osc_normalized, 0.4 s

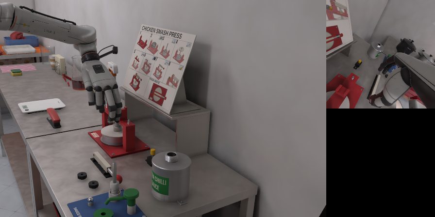R 603 17 186, 4 1 -100, 1 -100 -1, 91, tips 21 6 177, 34 118 178, 9 117 178, -14 57 93, -30 55 85. Base. Camera 186 -1100 615, 47 82 -33, 87 -49 2

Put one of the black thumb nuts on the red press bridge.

[-0.286, -0.415, -0.318, 0.005, 0.014, 0.006, 0.17, 0.000, 0.089, -0.001, 0.000, -0.075, 0.000, 0.000, -0.072, 0.000, 0.000, 0.000, 0.000, 0.000, 0.000, 0.000, 0.000, 0.000, 0.000]
